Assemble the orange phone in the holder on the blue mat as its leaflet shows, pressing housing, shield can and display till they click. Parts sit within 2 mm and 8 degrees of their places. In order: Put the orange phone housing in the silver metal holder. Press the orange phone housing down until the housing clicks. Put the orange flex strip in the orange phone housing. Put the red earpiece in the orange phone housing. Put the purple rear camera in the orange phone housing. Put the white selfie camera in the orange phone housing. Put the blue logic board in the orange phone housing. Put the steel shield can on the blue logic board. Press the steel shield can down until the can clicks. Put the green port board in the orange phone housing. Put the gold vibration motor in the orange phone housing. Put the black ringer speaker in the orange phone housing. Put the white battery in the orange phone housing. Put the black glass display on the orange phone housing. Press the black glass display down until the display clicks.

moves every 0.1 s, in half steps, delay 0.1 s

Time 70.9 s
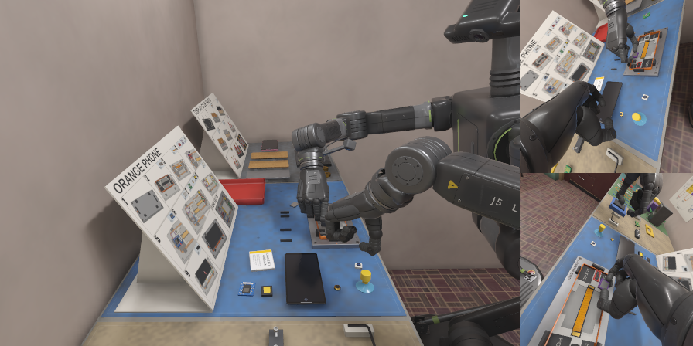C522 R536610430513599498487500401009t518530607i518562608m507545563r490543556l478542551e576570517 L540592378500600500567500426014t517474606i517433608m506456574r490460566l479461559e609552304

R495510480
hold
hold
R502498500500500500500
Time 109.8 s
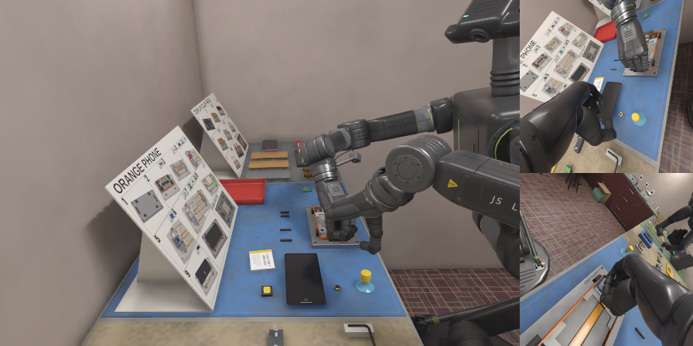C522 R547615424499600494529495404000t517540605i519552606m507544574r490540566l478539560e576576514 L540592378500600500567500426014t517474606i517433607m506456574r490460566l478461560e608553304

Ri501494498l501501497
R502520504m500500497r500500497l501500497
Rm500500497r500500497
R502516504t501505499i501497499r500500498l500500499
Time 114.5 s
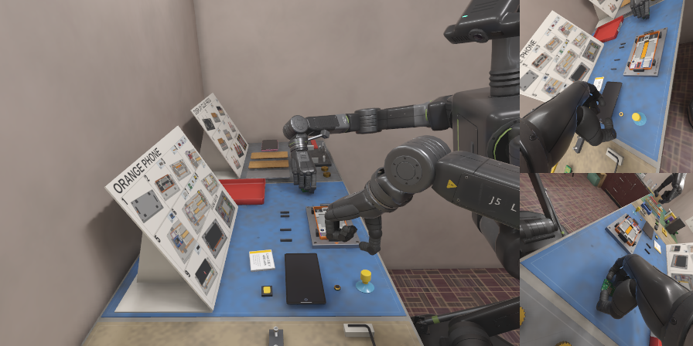C522 R537620500500600500515500401012t518528606i518565607m506544572r490540564l479539558e600575552 L540592378500600500567500426014t517474606i517433607m506456574r490460566l478461560e608553304

Rt500505498i501493498m500500497r500500497
Rm500500497l501501498
Rt500506497i501493497m500500497r500500497l500501498
hold
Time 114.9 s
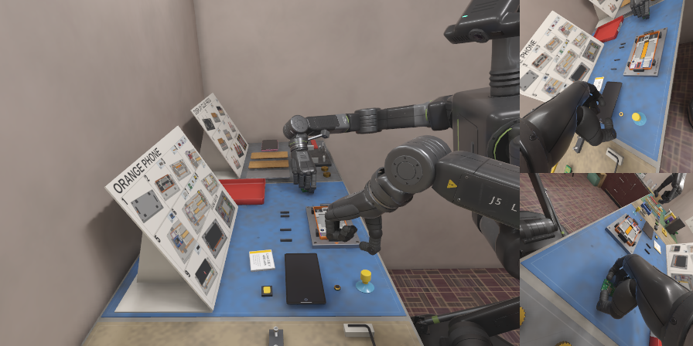C522 R537619500500600500515500401012t517528607i518565608m506544567r490540560l479540554e600574553 L540592378500600500567500426014t517474606i517433607m506456574r490460566l478461560e608553304

R504494500m500500497r500500497l500500498
R504482498
R505462488500502498500m500500497r500501498l500501498
R511442469
R519436443498504492500e484474493
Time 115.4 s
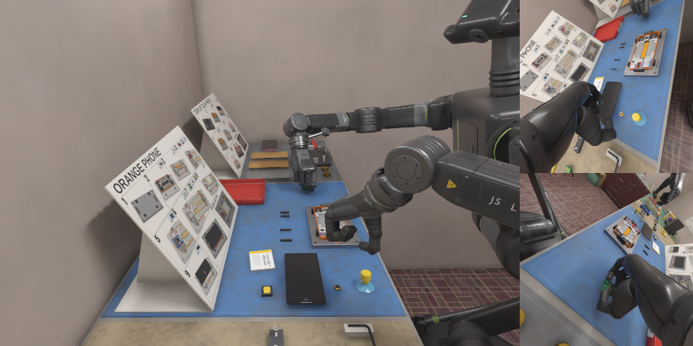C522 R537616499500600500514500401012t517528607i518565608m506544565r491540558l479540552e600573553 L540592378500600500567500426014t517474606i517433607m506456574r490460566l478461560e608553304

R524442421495508486500m500501499r499501499l500501499e477478485
R530458405495512482500e473488477
R531474398493514480500e473500473
R531488398491516478500i501492497r500502499e473508471
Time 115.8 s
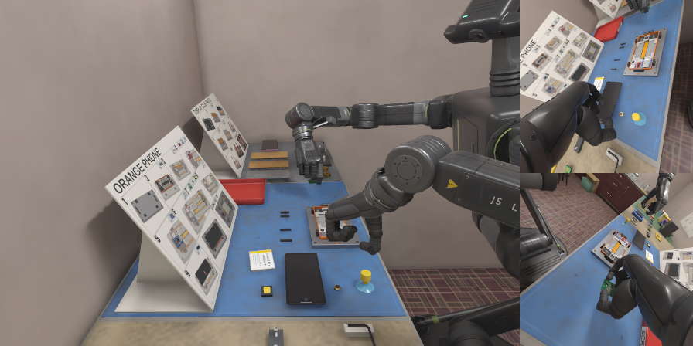C522 R543605482510599498508497400012t517528607i518565608m506545563r490542556l478542551e595569549 L540592378500600500567500426014t517474606i517433607m506456574r490460566l478461560e608553304

R531502400491516478500e475516469
R530514408491512480500e479522469
R526524421493510486500
R519528445496506492500
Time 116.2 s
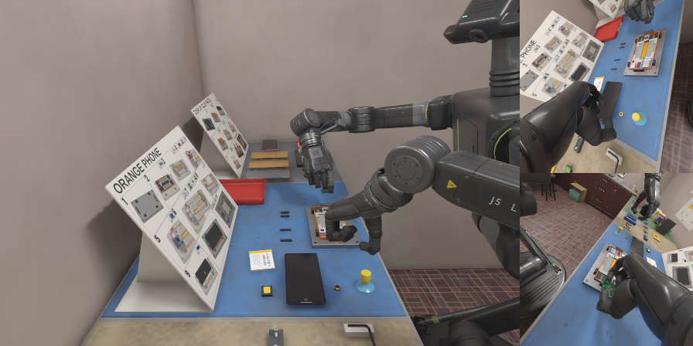C522 R548605464522597491499492400012t517528607i517565608m506545563r490543556l478542551e591572544 L540592378500600500567500426014t517474606i517433607m506456574r490460566l478461560e608553304

R512526467498504496500
R507518484
R504508496
hold
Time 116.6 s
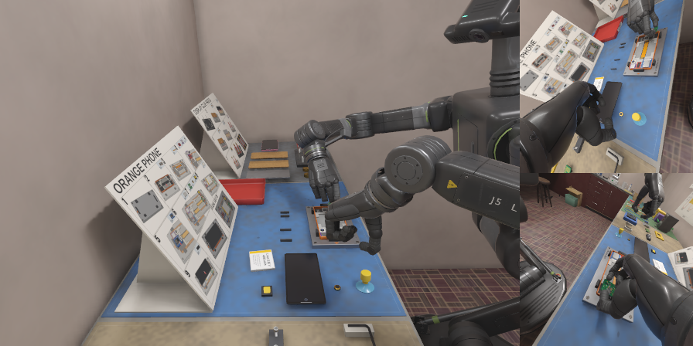C522 R551611456526596489495490401012t517528607i517565608m506545563r490543556l478542551e590576541 L540592378500600500567500426014t517474606i517433607m506456574r490460566l478461560e608553304

hold
hold
R502502502496500496500
R500508502492498490500
R500510502
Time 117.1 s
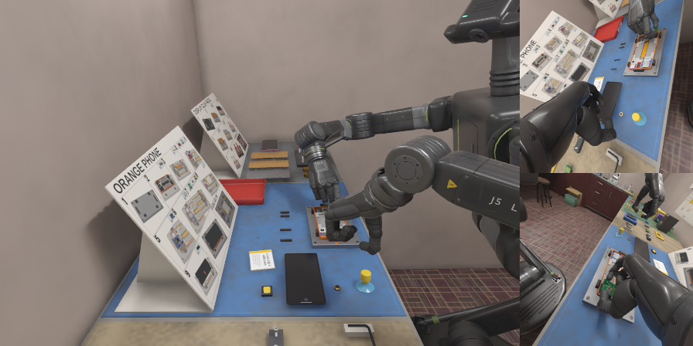C522 R551611456526596488495489401012t517528607i517565608m506545563r490543556l478542551e590576541 L540592378500600500567500426014t517474606i517433607m506456574r490460566l478461560e608553304

R500508502
R502504502
R504504502
hold
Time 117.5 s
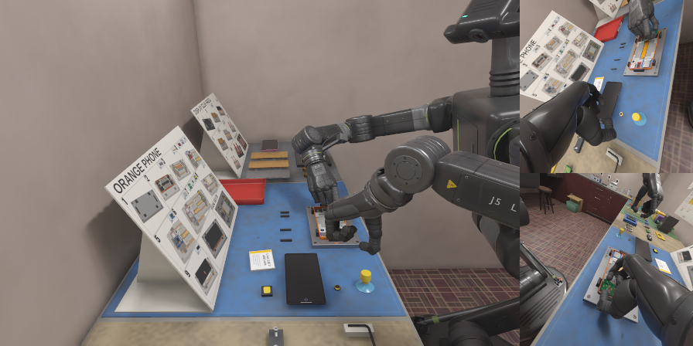C522 R551613456530594486495487401012t517528607i517565608m506545563r490543556l478542551e590579540 L540592378500600500567500426014t517474606i517433607m506456574r490460566l478461560e608553304

R502500502
hold
R502498504
R502498502502500500500
R502498502504500500500
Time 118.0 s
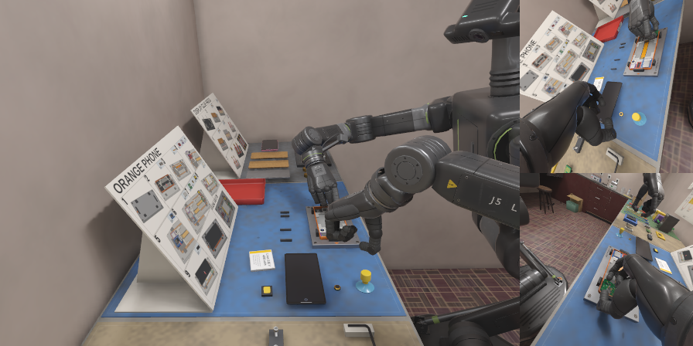C522 R551614456530594486495487401012t517528607i517565608m506545563r490543556l478542551e590579540 L540592378500600500567500426014t517474606i517433607m506456574r490460566l478461560e608553304

R500498502510500500500
R502498500514500499500
R500500500514500499500
R500498500510500500500
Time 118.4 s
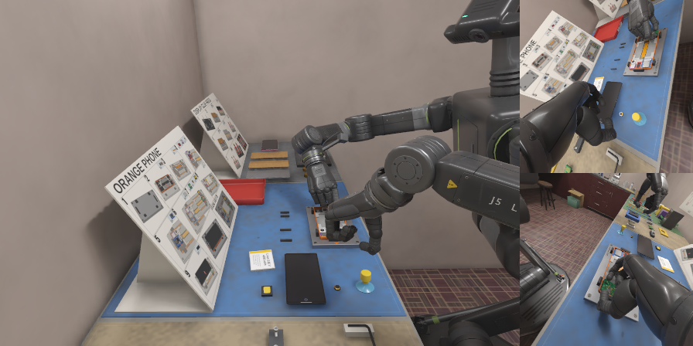C522 R551614456531595492495493400012t517528607i517565609m506545563r490543556l478542551e588577539 L540592378500600500567500426014t517474606i517433607m506456574r490460566l478461560e608553304

hold
R500498500
Rt500505498i502492495
Rt500504499i501494497
